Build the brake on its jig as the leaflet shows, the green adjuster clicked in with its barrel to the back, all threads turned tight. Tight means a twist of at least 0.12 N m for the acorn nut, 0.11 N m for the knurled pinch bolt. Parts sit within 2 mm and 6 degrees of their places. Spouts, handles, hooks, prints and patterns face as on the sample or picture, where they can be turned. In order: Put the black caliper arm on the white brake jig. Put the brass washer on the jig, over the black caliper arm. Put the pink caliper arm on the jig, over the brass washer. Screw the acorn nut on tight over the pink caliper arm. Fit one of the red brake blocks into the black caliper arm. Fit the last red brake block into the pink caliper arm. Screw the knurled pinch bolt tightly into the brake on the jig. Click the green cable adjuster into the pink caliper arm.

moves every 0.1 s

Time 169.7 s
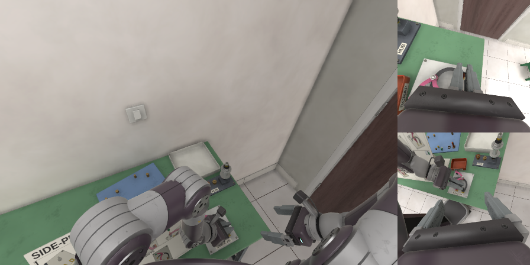C546 R556663306445575536562508578094e576552277 L532707319565568533546499411011e492598299

L494503502
L493503503
L494503504
L495503503
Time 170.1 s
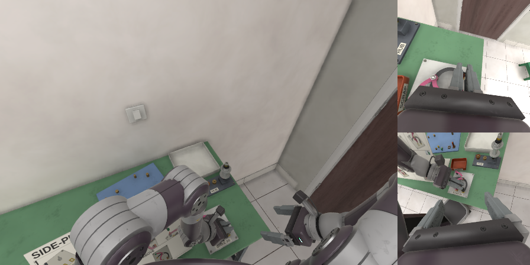C545 R556663307445575536562508578094e576552277 L531707320566568532546498411011e491599300

L497503502501500503500
L499503500501501503500
L500503499501501502500
L501503498500501501500
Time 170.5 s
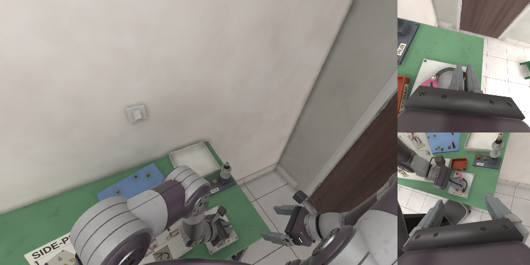C546 R556663306445575536562508578094e577552277 L532707319565569532545499411011e492598299

L501502497500501501500
hold
L500502498500500500500
L499502498499499500500
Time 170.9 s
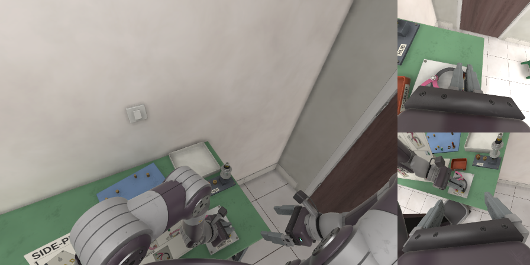C546 R557663306445575536562508578094e577552276 L532707318565569532545500411011e493598298

L500502499
L500502499499499500500
hold
hold
L500505499
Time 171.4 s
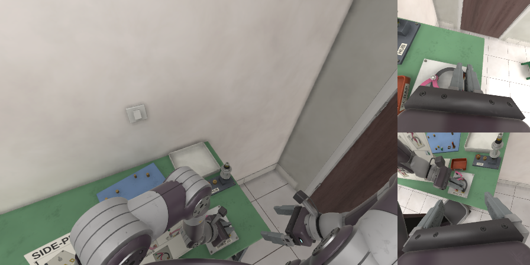C546 R557663306445575536562508578094e577552277 L532707319564569533546500411011e493598298

L500507499
L500511499e500511499
Re499501498 L500514499e498513497
Re500500499 L500517499e499514497
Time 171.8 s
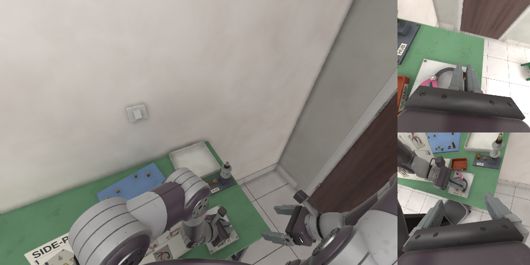C545 R557663307445575536562508578094e577552277 L533707320565568533546500411011e492599298

Re501500500 L500517499e500513498
hold
L499513499
hold
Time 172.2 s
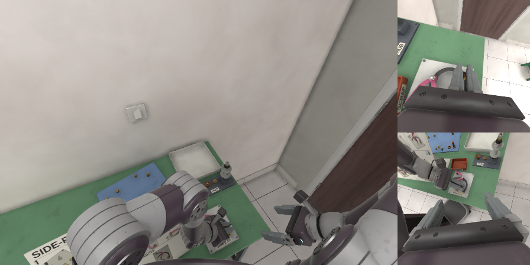C545 R557663307445575536562508578094e577552277 L533708320566568533546500411011e491600297

hold
L499508499
L500504499498500502510
L500503499499500502508
Re501499500 Le498499496
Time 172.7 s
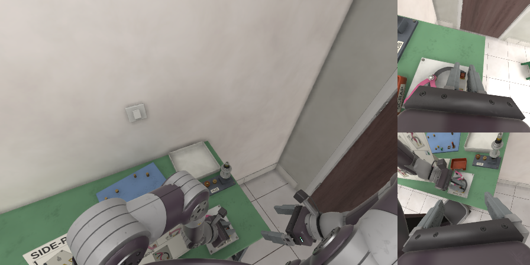C546 R557663306445575536562508578094e576551276 L533709319564569533546499411019e491600296

L498494499
L497490498
L498489499e495491496
L499491499e495492495
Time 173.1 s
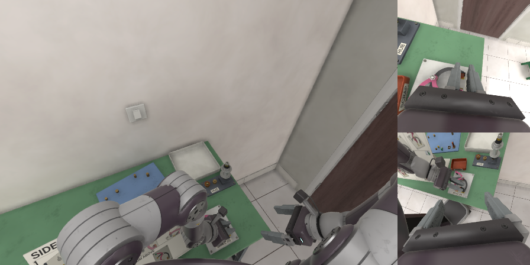C546 R557663306445575536562508578094e577551277 L532706319564569533546500411019e490597294

L499494499e497495497
Le499499499
hold
L499500500500500500481
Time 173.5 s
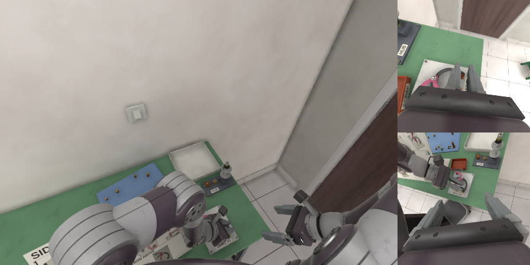C546 R557663306445575536562508578094e577552277 L532704318564569533546500411019e489596293

hold
hold
hold
hold
L499502499
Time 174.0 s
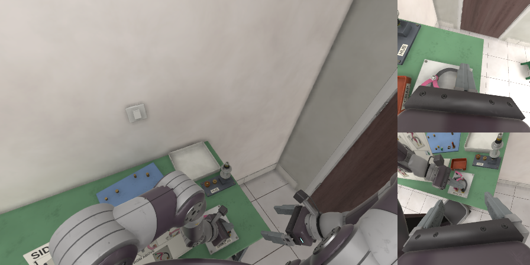C546 R557663306445575536562508578094e577552277 L532705319564570533546500411000e489596293

Re501500500 L499505499e497507498
Re502500500 L499509499e496510497
Re502500500 L499513499e498513499
L498517499
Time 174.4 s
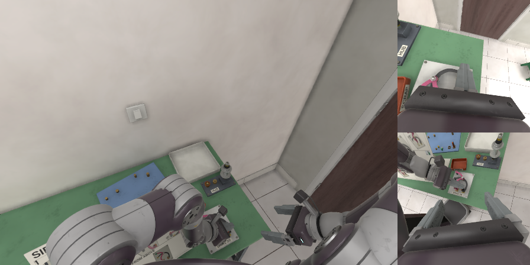C545 R557663307445575536562508578094e578552278 L533705320565568534546500411000e488598293

L497522499
L497525498
L498526499
L498523499
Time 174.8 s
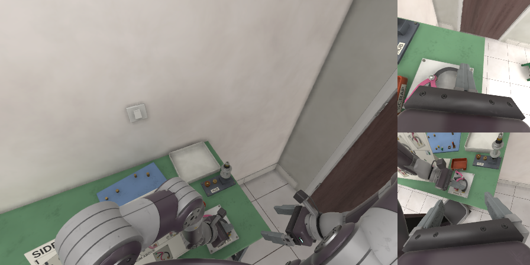C545 R557663307445575536562508578094e578552278 L533709320566567534546500411000e489602294

L498520499
L498521499
hold
hold
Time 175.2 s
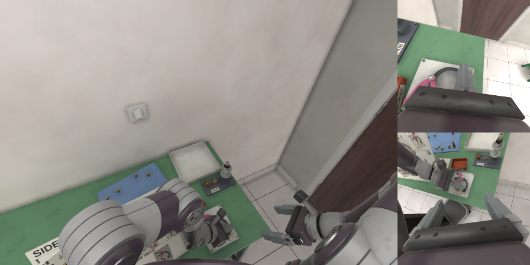C545 R557663307445575536562508578094e578552279 L533709321567566534546500411000e489603295

L501501503500500500510
L501501503500500500505
hold
hold
